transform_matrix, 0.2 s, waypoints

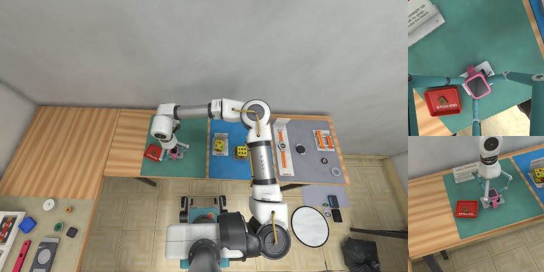R 434 156 25, 0 0 -100, -90 -44 0, 50, tips 0 -31 173, 27 16 174, -27 15 173. Camera 133 -4 916, 40 -1 -92, -3 -100 0
matrix: 0.439 -0.898 0.001 0.434 -0.898 -0.439 0.003 0.156 -0.002 -0.002 -1.000 0.025; gripper: 0.050; thumb: 0.000 -0.031 0.173; index: 0.027 0.016 0.174; middle: -0.027 0.015 0.173

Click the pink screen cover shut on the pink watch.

matrix: 0.436 -0.900 -0.005 0.435 -0.900 -0.436 -0.001 0.156 -0.001 0.005 -1.000 0.023; gripper: 0.035; thumb: 0.000 -0.030 0.173; index: 0.024 0.014 0.173; middle: -0.024 0.014 0.172
